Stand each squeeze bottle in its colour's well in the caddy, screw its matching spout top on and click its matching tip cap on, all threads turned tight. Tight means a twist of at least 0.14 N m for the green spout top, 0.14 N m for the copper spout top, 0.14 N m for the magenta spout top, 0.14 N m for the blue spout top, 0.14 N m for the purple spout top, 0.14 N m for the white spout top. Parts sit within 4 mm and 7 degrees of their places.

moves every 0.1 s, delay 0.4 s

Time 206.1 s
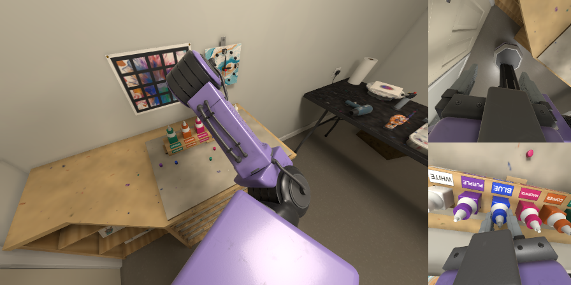C548 R494622405500600500434500425031e487536327 L406566241500600500561500579094e404532160 E448548

hold
hold
hold
R500486499500483500500
R501473497500465500500
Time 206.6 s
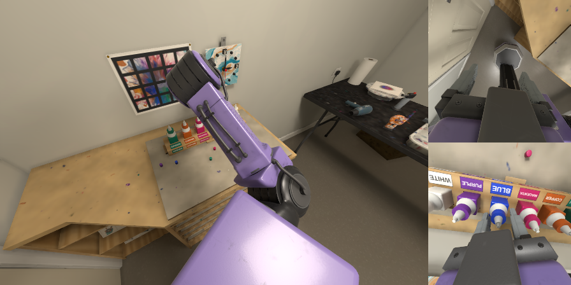C548 R494623404500600500434500425045e487536327 L406566241500600500561500579094e405532160 E448548

R502461489500448500500e511475484
R503460479500439500483e511471476
R504474467500435500500e508470470
R505493459500433500500e508472469
R506513455499432500500e507477472
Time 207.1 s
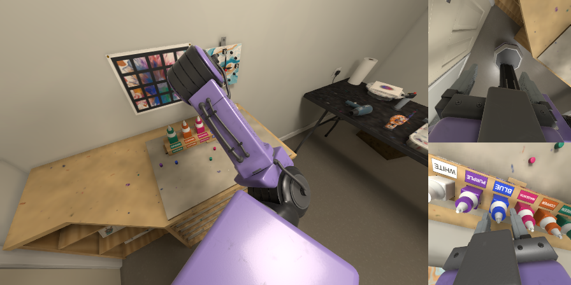C548 R494618404500600500452500413045e489534326 L406567241500600500561500579094e405532160 E448548

R506526456499431500500
R506534459499431499500
R505538462500431499500
R505541464500432500500
R504542467499433500500
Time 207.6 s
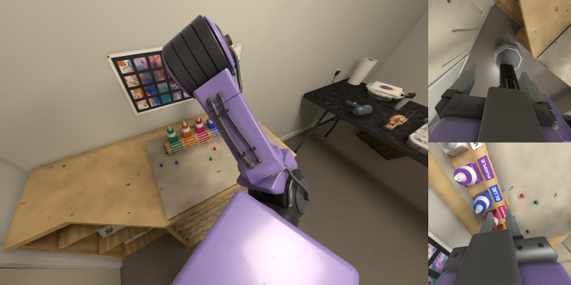C548 R496612390500600500540501409028e492522315 L406566241500600500561500579094e405532160 E448548

R504540471499437500500e518496512
R503536477500445500500e515499514
R501524485500463500500
R500512492500480500500
hold
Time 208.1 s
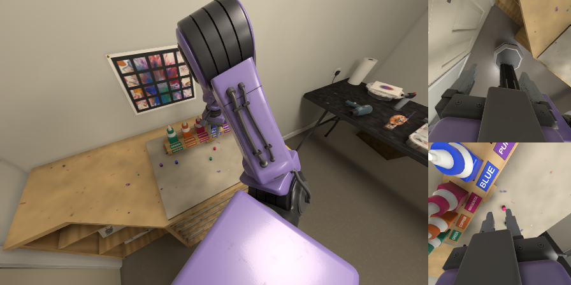C548 R498628375500600500598500481028e498517312 L406566241500600500561500579094e405532160 E448548

hold
hold
hold
R501511501
R501522501
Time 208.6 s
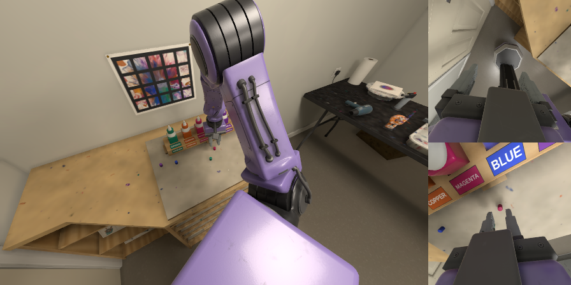C548 R498636370500600500597500523028e502517316 L406566241500600500561500579094e405532160 E448548

R501528501
R501526501
R500518500
R500511499
R500504499
hold
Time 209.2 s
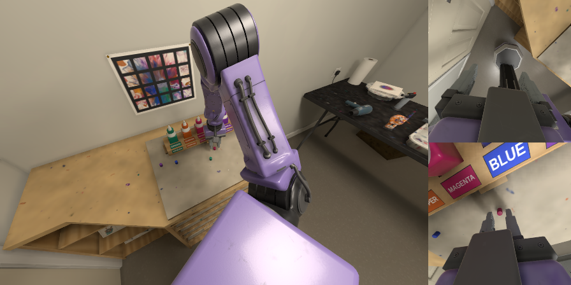C548 R498642370500600500597500523028e502519319 L406566241500600500561500579094e405532160 E448548

hold
R500500500500500500472
hold
hold
hold
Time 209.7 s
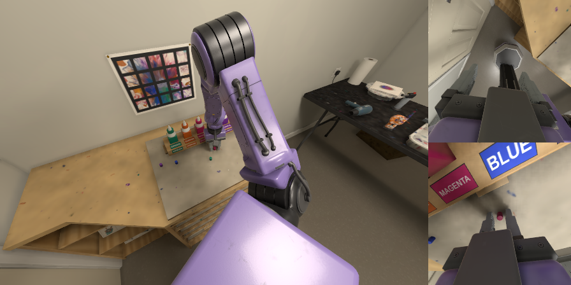C548 R499646370500600500597500523028e501521323 L406566241500600500561500579094e405532160 E448548

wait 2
R499487502500499500500
R497474505500498500500
R491460512500496500500
R485452518500494500500
R480449524500491500500
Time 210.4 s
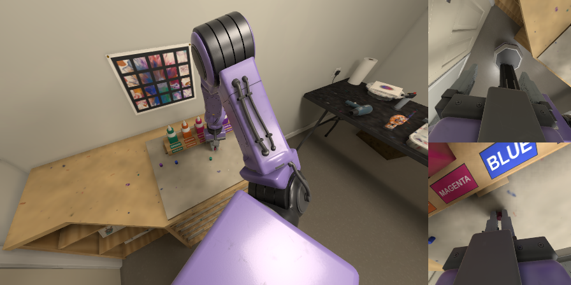C548 R498646370500600500597500523012e501521323 L406566241500600500561500579094e405532160 E448548

R478449528500490500500
R476451531500490500500
R475452532500491500500
R473455534500491500500e498505506
R472459534500491500500e496508512
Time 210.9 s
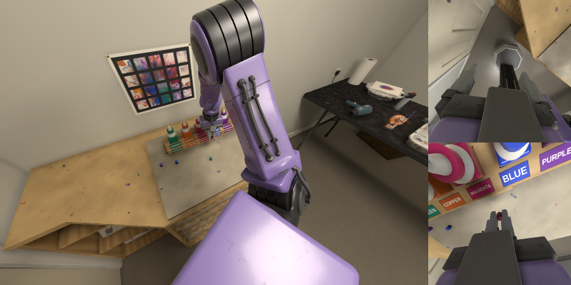C548 R493629376500600500595500530012e502517316 L406566241500600500561500579094e405532160 E448548

R474473531500492500500
R479487525500494500500
R486498517
R491501511500498501500
hold
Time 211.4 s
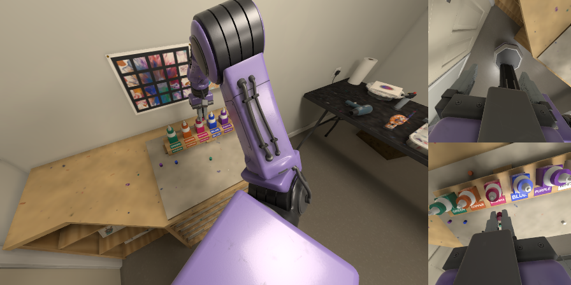C548 R483610390500600500590500543012e502517317 L406566241500600500561500579094e405532160 E448548

hold
hold
hold
hold
R501504501
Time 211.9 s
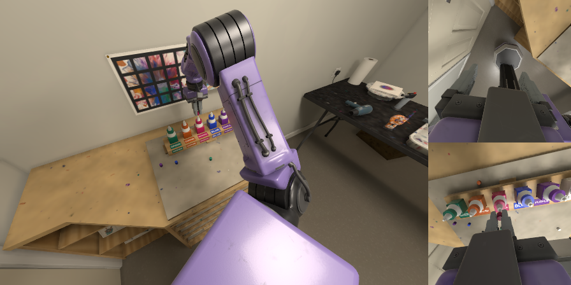C548 R478609395500600499588500547012e501521322 L406566241500600500561500579094e405532160 E448548

R501508501
R501511501
R500511500
R500510500
R500508500
R500506500
R500503500
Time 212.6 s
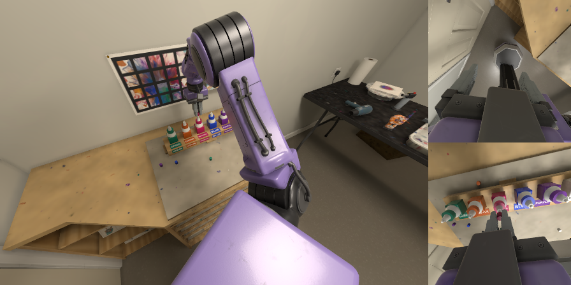C548 R478611396500600499588501547012e501522323 L406566241500600500561500579094e405532160 E448548

hold
hold
R500506500
R500509500
R500512500
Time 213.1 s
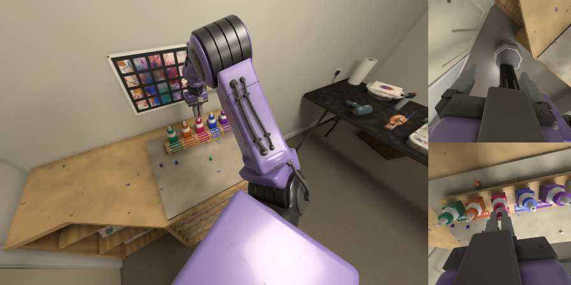C548 R478614396500600500588500547012e500523324 L406566241500600500561500579094e404532160 E448548

R500515500500500499500
R500517500
R500518500
hold
R500515500
R500510500
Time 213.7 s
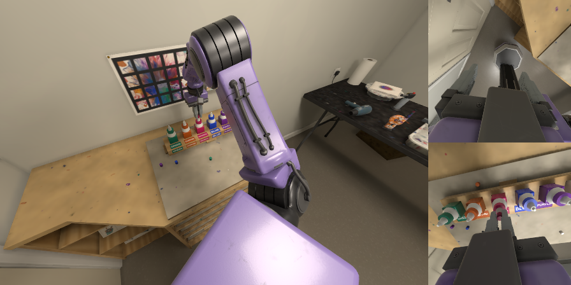C548 R478614397499600501588500547012e500523325 L406567242500600500561500579094e404532161 E448548

R500504500
R500498500
R500493500
R500491500
hold
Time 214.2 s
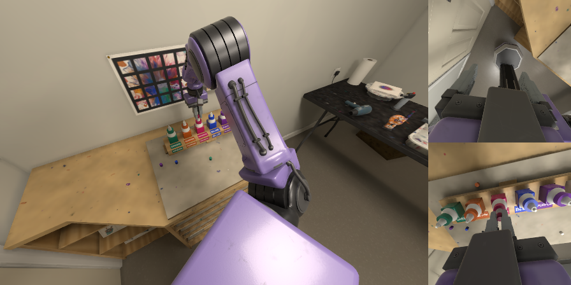C548 R478615397500600502588499547012e499523325 L406567242500600500561500579094e404532161 E448548

hold
hold
hold
hold
R501504500
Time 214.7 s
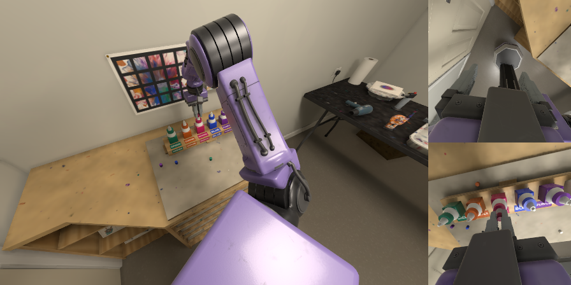C548 R478613396500600500588500547012e500522323 L406566241500600500561500579094e405532160 E448548

R501507500
R501508499
R500505500500500500516
hold
hold
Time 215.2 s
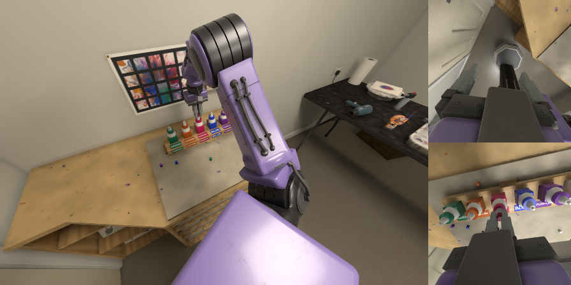C548 R478613396500600500588500547012e500522323 L406566241500600500561500579094e405532160 E448548

hold
hold
hold
R500484500
R496471500499500500500
R481473504497500499500
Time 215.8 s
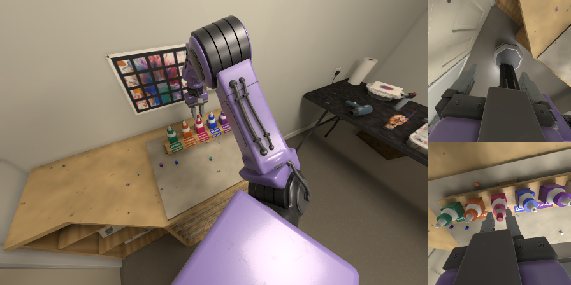C548 R478615396500600500588500547028e500523324 L406566241500600500561500579094e405532160 E448548

R464490508494500497500
R451515512492500495500
R448535514491500495500
R458553511491500495500
R472562507492500496500
R486563502
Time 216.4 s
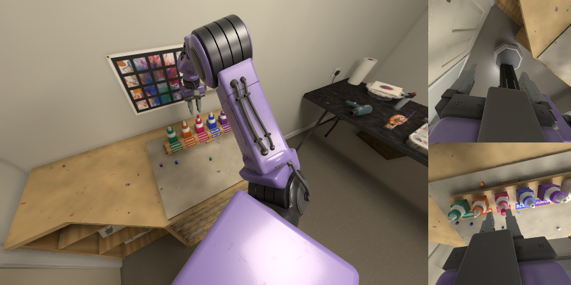C548 R473607397501600497588500547028e499524325 L406566242500600500561500579094e404532161 E448548

R494555500497500500500e489539512
R498538499
R499520500
hold
hold
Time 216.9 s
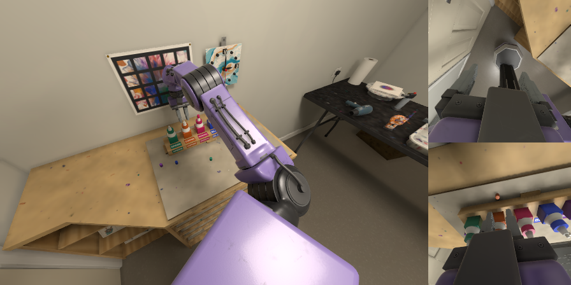C548 R458624400508599486588499547028e491547337 L406567241500600500561500579094e405532160 E448548

hold
hold
R501511501
R501521501
R501527501
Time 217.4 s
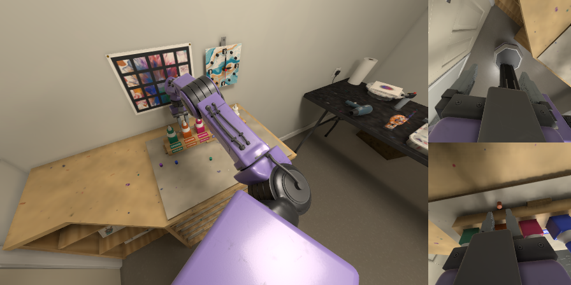C548 R457636401508598484588500547028e489553339 L406566241500600500561500579094e405532160 E448548

R500525501
R500518501
R500511500
hold
hold
